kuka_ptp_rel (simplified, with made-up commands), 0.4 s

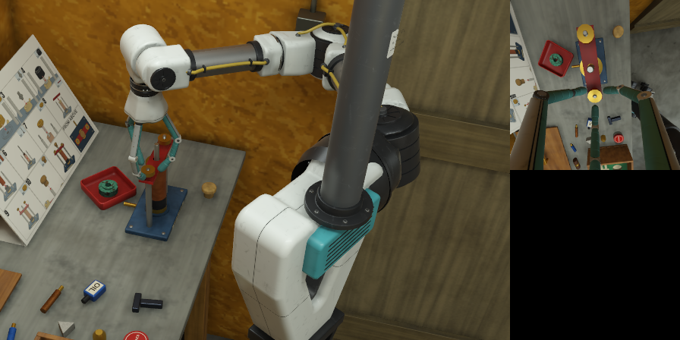R joints 74 48 -79 115 80 -94 -104, 530 -185 1009, -1 0 -100, -99 17 1, 39, tips 0 -26 199, 22 13 200, -22 13 199. Torso joints 466. Base. Camera -365 636 2078, 45 -60 -66, -76 -65 8

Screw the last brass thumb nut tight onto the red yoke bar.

PTP_REL {A1 0.82, A2 0.09, A3 -2.03, A4 -0.16, A5 -0.08, A6 1.47, A7 -42.51}
GRIP(38.8)
